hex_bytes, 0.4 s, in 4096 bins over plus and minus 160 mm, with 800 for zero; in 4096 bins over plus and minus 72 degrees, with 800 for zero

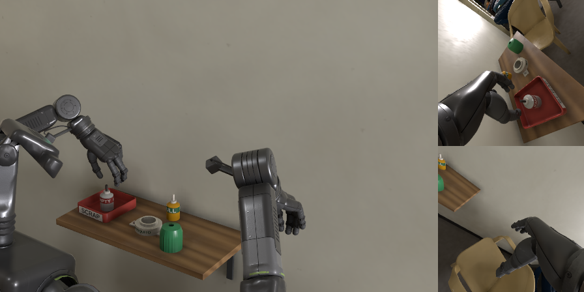R 129 733 1287, 0 100 0, 56 0 83, 96, tips 15 -12 123, 21 106 124, 4 106 125, -13 107 122, -28 104 102. L -270 860 1816, 16 95 25, -85 1 53, 50, tips 15 -14 124, 24 -79 126, 6 -79 125, -10 -40 63, -21 -39 58. Base. Camera 962, 1 38 92, 100 -4 0

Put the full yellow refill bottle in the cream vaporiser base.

7FB80180280080080000080080080080080080080080080080080080080080080068E3E18828008008007A3800800800800800800800800800801800821800800800800800800
